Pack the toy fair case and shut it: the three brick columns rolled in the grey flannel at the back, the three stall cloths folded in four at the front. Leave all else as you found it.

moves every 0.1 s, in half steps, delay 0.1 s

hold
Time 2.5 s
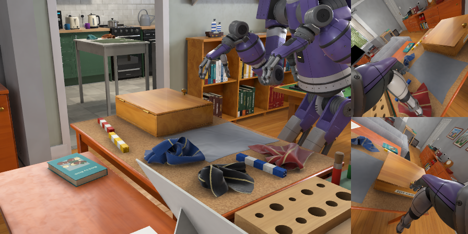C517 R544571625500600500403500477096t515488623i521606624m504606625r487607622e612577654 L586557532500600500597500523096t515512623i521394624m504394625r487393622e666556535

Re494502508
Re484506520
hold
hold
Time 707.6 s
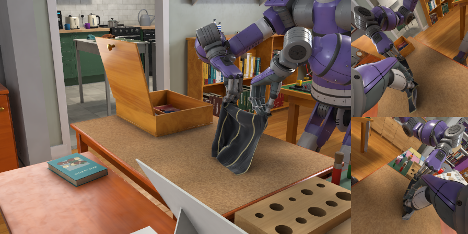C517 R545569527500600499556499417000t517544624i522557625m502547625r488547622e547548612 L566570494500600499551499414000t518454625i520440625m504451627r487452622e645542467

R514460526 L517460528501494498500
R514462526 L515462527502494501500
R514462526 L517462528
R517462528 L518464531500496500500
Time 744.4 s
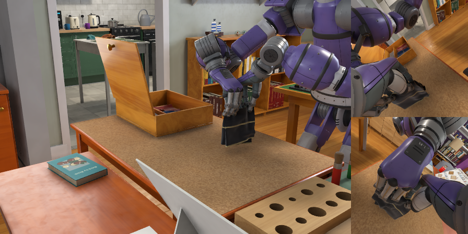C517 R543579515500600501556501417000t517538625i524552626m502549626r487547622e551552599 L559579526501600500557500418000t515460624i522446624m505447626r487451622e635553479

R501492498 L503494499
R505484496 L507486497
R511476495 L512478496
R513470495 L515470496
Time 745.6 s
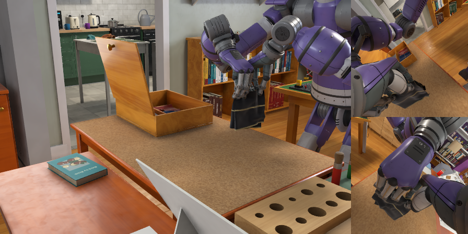C517 R551563512500600501556501417000t517538625i524552626m502549626r487547622e549547594 L566563523500600500556500417000t515460624i522446624m505447626r487451622e637547473

R504488498
hold
hold
hold
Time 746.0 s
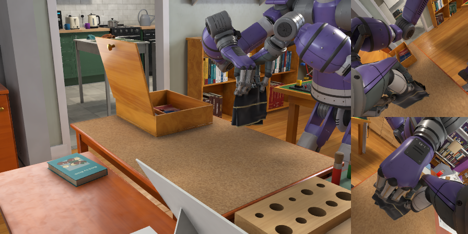C517 R551562512500600501556501417000t517538625i524552626m502549626r487547622e549547594 L567562523500600500556500417000t515460624i522446624m505447626r487451622e637546473

hold
B500497500
B500494500
B500490500
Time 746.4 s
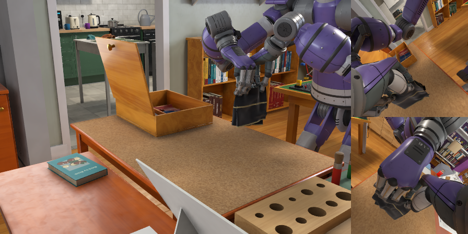C517 R551562513500600501556501417000t517538625i524552626m502549626r487547622e548547595 L567562523500600500556500417000t515460624i522446624m505447626r487451622e636546474

B500487500
B500483500
B500479500
B500476500
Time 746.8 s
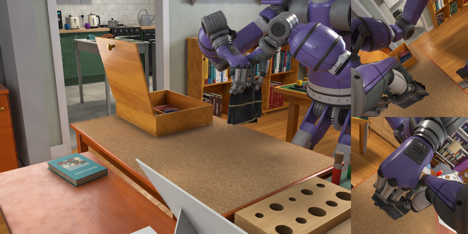C517 R547562518500600501556501417000t517538625i524552626m502549626r487547622e544547600 L563562529500600500556500417000t515460624i522446624m505447626r487451622e633546479

B500474500
B500471501
B500468501
B500466500
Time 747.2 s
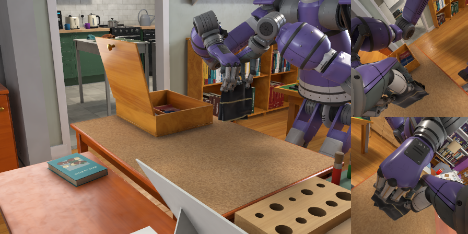C517 R541562528500600501556501417000t517538625i524552626m502549626r487547622e538547610 L556562539500600500556500417000t515460624i522446624m505447626r487451622e626546489

B500464500
B500463500
B500460501
B500460500
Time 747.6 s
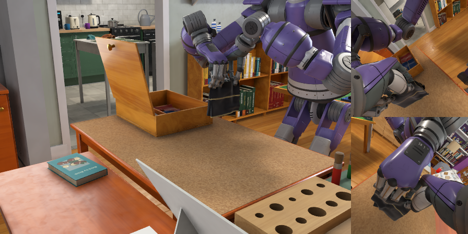C517 R532562541500600501556501417000t517538625i524552626m502549626r487547622e529547622 L548562551500600500556500417000t515460624i522446624m505447626r487451622e618546502

B500459500
B500459500
B500459501
B500459501
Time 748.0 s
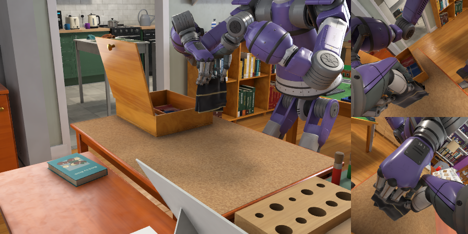C517 R522562555500600501556501417000t517538625i524552626m502549626r487547622e519547636 L538562565500600500556500417000t515460624i522446624m505447626r487451622e608546516

B500460500
B500461500
B500462500
B500464500
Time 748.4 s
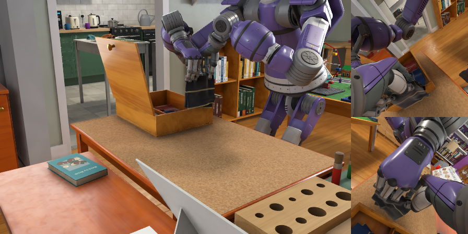C517 R513562568500600501556500417000t517538625i524552626m502549626r487547622e510547650 L529562579500600500556500417000t515460624i522446624m505447626r487451622e599546529

B500466500
B500468501
B500471501
B500474500
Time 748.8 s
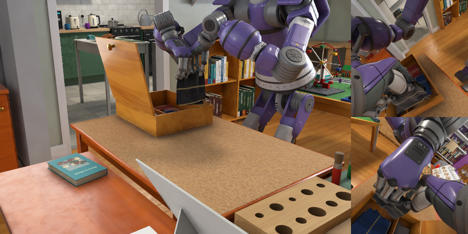C517 R506562579500600500556500417000t517538625i524552626m502549626r487547622e503547661 L521562590500600500556500417000t515460624i522446624m505447626r487451622e592546540

B500476500
B500479500
B500483500
B500486500
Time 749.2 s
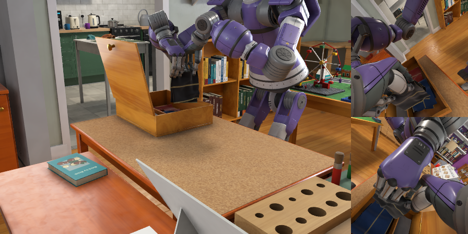C517 R500562587500600500556500417000t517538625i524552626m502549626r487547622e498547668 L516562598500600500556500417000t515460624i522446624m505447626r487451622e587546548

B500490500
B500494500
hold
hold
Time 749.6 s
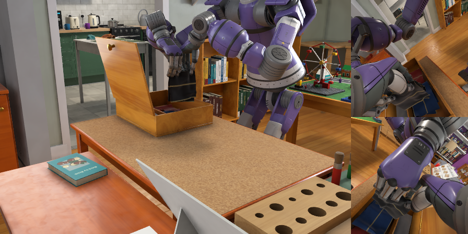C517 R499562589500600500556500417000t517538625i524552626m502549626r487547622e496547671 L515562600500600500556500417000t515460624i522446624m505447626r487451622e585546550

hold
R500500500 L500500500
hold
hold
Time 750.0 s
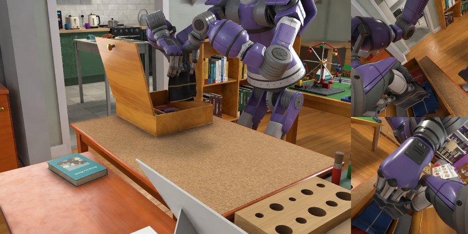C517 R499562589500600501556500417000t517538625i524552626m502549626r487547622e496547671 L515562600500600500556500417000t515460624i522446624m505447626r487451622e585546550

hold
hold
hold
hold
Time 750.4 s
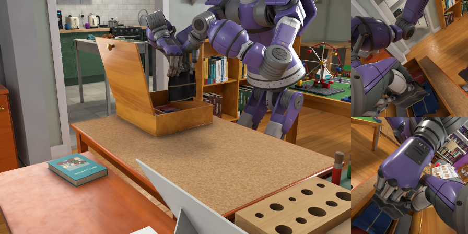C517 R499562589500600501556500417000t517538625i524552626m502549626r487547622e496547671 L515562600500600500556500417000t515460624i522446624m505447626r487451622e585546550

hold
hold
hold
R499508502 L501508503
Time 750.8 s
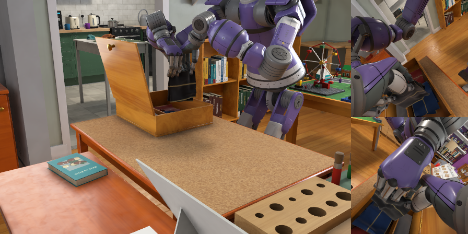C517 R499562589500600501556501417000t517538625i524552626m502549626r487547622e496547671 L515562600500600500556500417000t515460624i522446624m505447626r487451622e585546550

R497516505 L498518506
R496528509 L496528509
R495534511 L495534511
R494538513 L495538511
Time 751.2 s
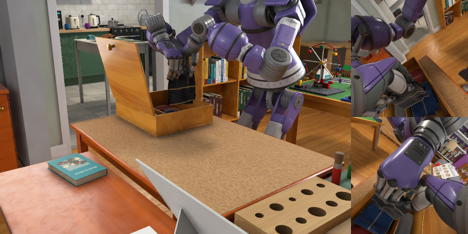C517 R498567591500600501556500417000t517538625i524552626m502549626r487547622e497549673 L514567601500600500556500417000t515460624i522446624m505447626r487451622e585549551

R494540513 L495540511
R494538513 L495538511
R494536513 L494536513
R492532512 L494532513
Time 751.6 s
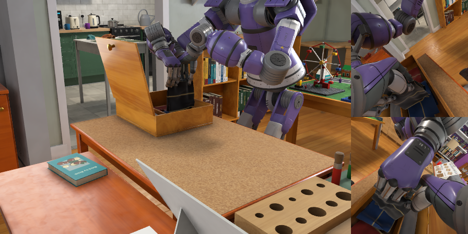C517 R497575593500600501556501417000t516538625i524552626m502549626r487547622e498553677 L513575604501600500556500417000t515460624i522446624m505447626r487451622e586552554

R493528510 L495528511
R493522510 L495524511
R492518512 L492520512
R491514513 L491516513
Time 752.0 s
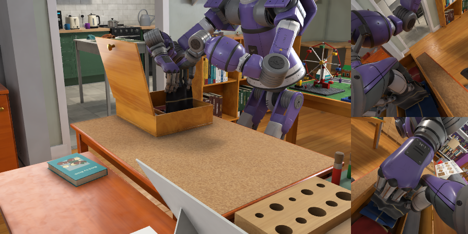C517 R496580595500600501556501417000t516538625i524552626m502549626r487547622e499554680 L511580606500600500556500417000t515460624i522446624m505447626r487451622e586554556

R490514515 L490512515t503473487
R489510517 L490508518
R488508518 L490508518
R488506518 L489506517
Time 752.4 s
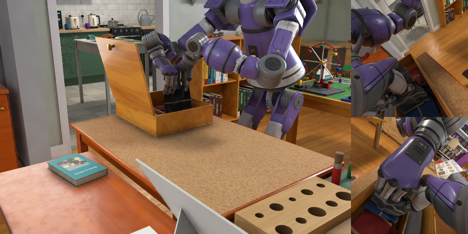C517 R494582599500600501556500417000t516538625i524552626m502549626r487547622e499555683 L509582609500600500556500417000t515460624i522446624m505447626r487451622e584555558

R488506518 L488506518
R486506517 L488506518
R486506520 L488508518
R486508520 L486508520
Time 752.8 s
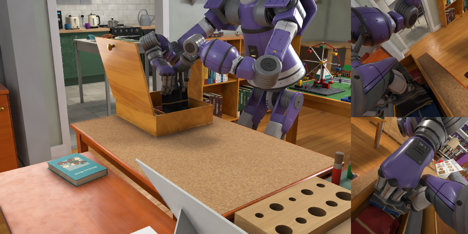C517 R491583603500600500556500417000t517538625i524552626m502549626r487547622e499555686 L507583613500600500556500417000t515460624i522446624m505447626r487451622e581556561

R486510520 L488510521
R486512520 L488512521
R486514520 L486514520
R486514520 L486516520
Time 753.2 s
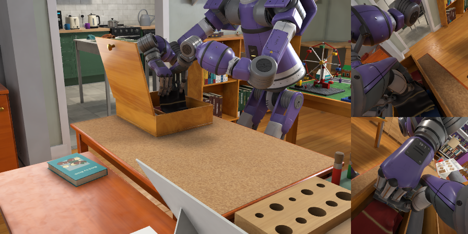C517 R488586607500600500556500417000t516538625i524552626m502549626r487547622e499555690 L504586617501600500556500417000t515460624i522446624m505447626r487451622e578557564

R486514520 L486514520
R486514520 L488514518
R486514520 L488514521
R486514520 L488514521
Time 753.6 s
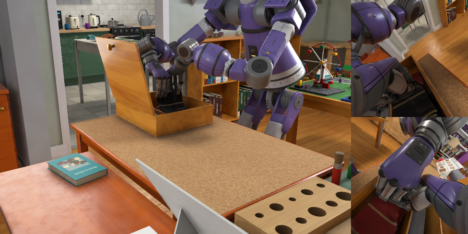C517 R486589611500600500556500417000t516538625i524552626m502549626r487547622e500556693 L501589621501600500556500417000t515460624i522446624m505447626r487451622e575558567

R486514520 L486514520
R485514519 L488514518
R486516517 L488518518
R488516518 L489518519
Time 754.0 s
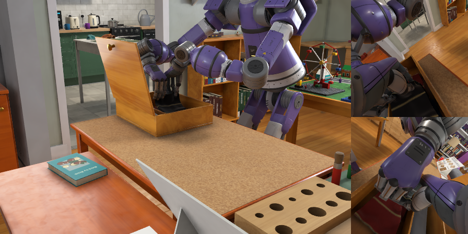C517 R483592615500600501556500417000t516538625i524552626m502549626r487547622e500556696 L498592625501600500556500417000t515460624i522446624m505447626r487451622e573559570

R488516518 L489518519
R488516518 L488516518
R488518518 L489516517
R488518518 L489518517
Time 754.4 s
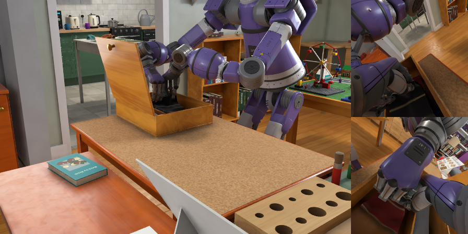C517 R480595619500600500556500417000t516538625i524552626m502549626r487547622e501556699 L496595629501600500556500417000t515460624i522446624m505447626r487451622e571560574

R488518518 L489518519
R489516517 L489518517499500502500
R489514517 L490514515
R490514515 L490514515
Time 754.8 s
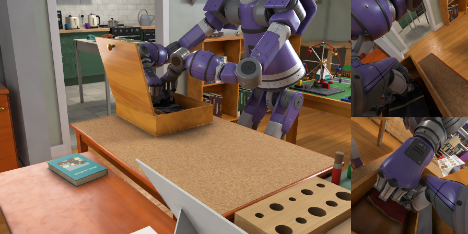C517 R478599622500600501556500417000t516538625i524552626m502549626r487547622e501556701 L493599632500600500556500417000t515460624i522446624m505447626r487451622e569561577

R491514513 L491514513
R489512512 L491514513
R489512512 L491512513
R492510512 L494510513
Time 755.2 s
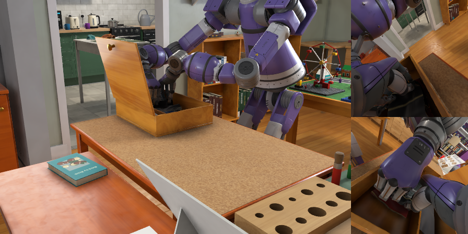C517 R476601625500600500556500417000t516538625i524552626m502549626r487547622e502556702 L491602635500600500556500417000t515460624i522446624m505447626r487451622e568561580

R494508508 L496508509
hold
hold
R500500500
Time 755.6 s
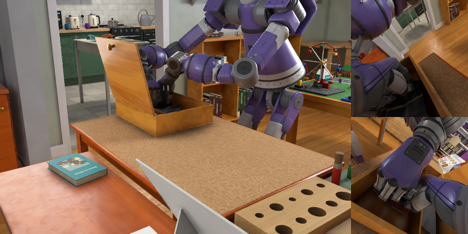C517 R475603626500600500556500417000t516538625i524552626m502549626r487547622e502557702 L491603636500600500556500417000t515460624i522446624m505447626r487451622e567561581

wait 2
R499500502t502526488i496485493m503492495r500501500 L499500502t503476489i498511495m499508496r500499500
Rt500512495i497495497m502500498r500508500 Lt501490495i499502498m499500498r500493500
R498500503t499496499i497508500m501512500r500512500 L498500503t500506500i500493501m499491500r500490500
R498500503t498490500i496515501m501516500r500513500 L498500503t500512501i500490501m500488500r500486500
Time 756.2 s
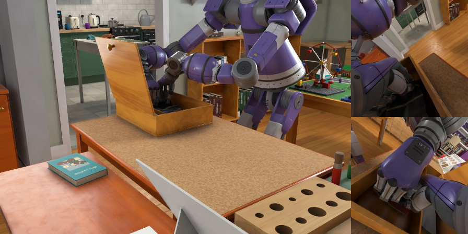C517 R475603626500600500556500417000t516539624i524554626m503553626r487553622e502556703 L491603637500600500556500417000t515459623i521444624m504445625r487445622e567561581

R498500503498500499500t499488500i498513499m501514499r501509499 L498500503t500514501i500490501m501489500
R498502503t499491501i498508500m501507500r500508500 L498500503t500509501i500494501m500495500
R498502503t500497500i499502499r500505500 Lt500503500i500498500
Ri499499500m500499500 L498500503
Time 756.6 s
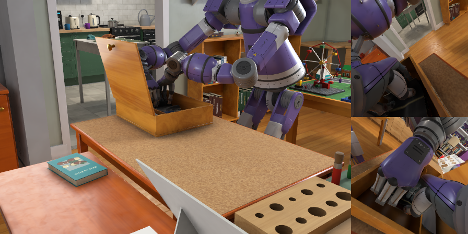C517 R475603627500600500556500417023t515528624i521566625m504566626r487565621e502556703 L490603637500600500556500417022t515472624i521434626m504435625r487435622e567561582

R499500502t500501500i500499500 Li500501500r500499499
R498500503 L498500503
hold
hold
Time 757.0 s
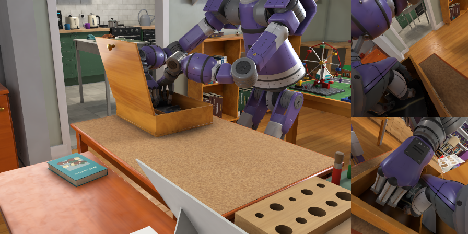C517 R474603627500600500556500417021t515529624i521565625m504565625r487565621e502556703 L490603638500600500556500417022t515472624i521435626m504435625r487435621e566561582

L500500500501500498500
hold
hold
R500498500 L499498502
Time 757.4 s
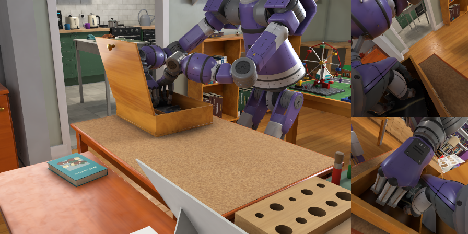C517 R474603627500600500556500417021t515529624i521565625m504565625r487566621e502556703 L490603638501600500556500417022t515472624i521435626m504435625r487435621e566561583

R499496502 L498496503
R497492505 L497492505
R495488507499502502500 L497490505499502502500
R497482505 L498482503
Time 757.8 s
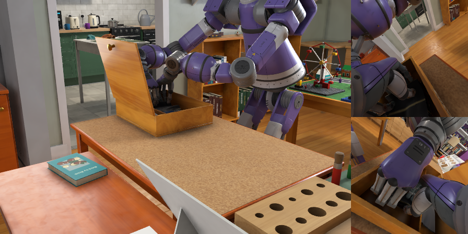C517 R474601628500600499556500417021t515529624i521565625m504565625r487566621e502556704 L489601639500600500556500417021t515472624i521435626m504435625r487435621e565560583

R499476502 L499476502
R500466500 L499466502
R500458500 L500458500
R500454500 L501454498
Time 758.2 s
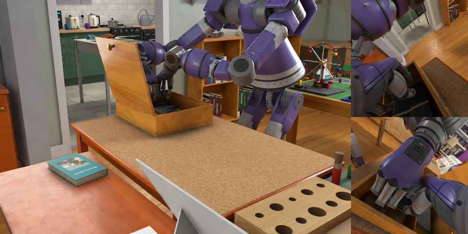C517 R474595628500600499555500417021t515529624i521565625m504565625r487566621e500554705 L489595639500600500555500417021t515472624i521435626m504435625r487435621e564558582

R501454498 L503454495
R502460497 L509460487500498500500
R502464497 L517462475500496500500
R501470498 L529468462500496500500
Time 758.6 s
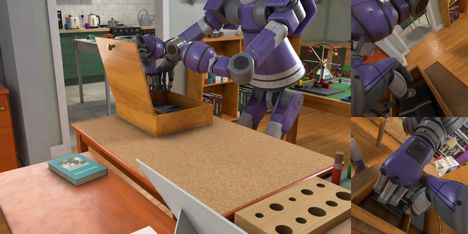C517 R474586628500600499555500417021t515529624i521565625m504565625r487566621e498552705 L491586636499600500557500418021t515472624i521435626m504435625r487435621e564556579

R501474498 L538472448500494500500
R501480498503502499500 L542478442501494498500
R501480498 L545478438501494498500
R501480498500502500500 L546478437500494500500
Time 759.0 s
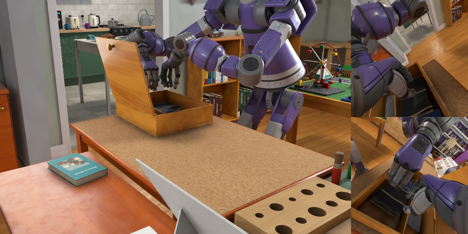C517 R474581628500600500555500416021t515529624i521565625m504565625r487566621e497550705 L499581625499600500560500420021t515472624i521435626m504435625r487435621e572557569

R501480498 L547478438500492500500
R501482498 L546478437500492500500
R501482498500502500500 L546478437501492498500
R501480498 L545480438499494497500
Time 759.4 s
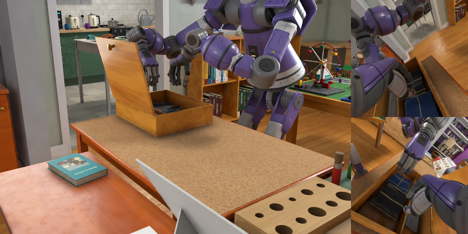C517 R474577627500600500554500416021t515529624i521565625m504565625r487566621e496549705 L509576612499600500564501423021t515472624i521435626m504435625r487435621e583556559

R500480500 L545478438499494497500
R500480500 L546476437500494500500
R501482498500502500500 L545478438500494500500
R501484498 L538482448500494500500
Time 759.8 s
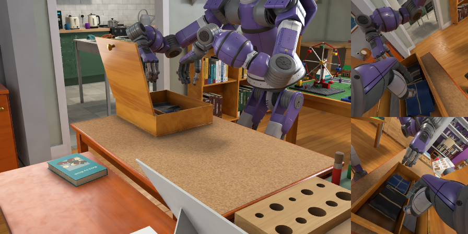C517 R474573627499600500553500415021t515529624i521565625m504565625r487566621e496548705 L518571599499600500568501426021t515472624i521435626m504435625r487435621e594553551

R501490498 L526488462
R500494500 L514494480
hold
hold
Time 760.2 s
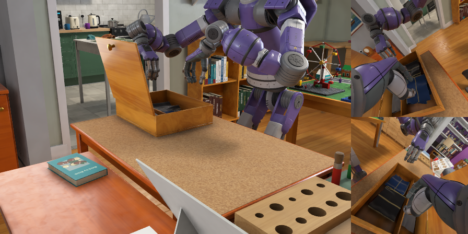C517 R475572627499600500553500415021t515529624i521565625m504565625r487566621e495547705 L522570594499600500569501427021t515472624i521435626m504435625r487435621e599552549

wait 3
Rt500496501i500506501m500496498r500499500 L500500500500498500500
Rt500484503i498519503m501485486r501488493
Rt500469501i496532500m502478466r502478476
Rt500465498i495533497m502482459r503475456
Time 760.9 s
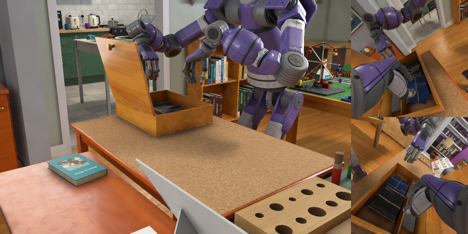C517 R475572627499600500553500415031t515520626i520577628m505555617r488558618e495547705 L522570594499600500569501428021t515472624i521435626m504435625r487435621e599552549

Rt500474496i496522496m501493468r502486456
Ri498511497r501496472
Ri499503499m500500494r500502487
Rm500501496r500501495
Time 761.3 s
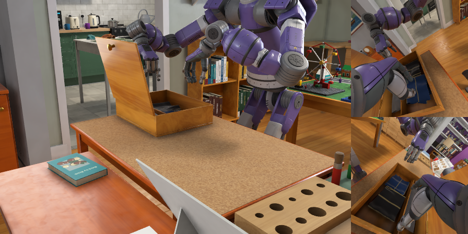C517 R475572627499600500553500415069t515489623i516605624m506543578r490539570e495547705 L522570594499600500569501428021t515472624i521435626m504435625r487435621e599552549

Rm500501496r500501497
R499494497t500510501i499495501 L504498498t500505500i500495500m500495500r500495500
R498482489t501515501i500489501 L511498491t500510500i500489500m500489500r500489500
R496464478t500516501i500489501 L524498480500498500500t500515500i500484500m500485500r500487501
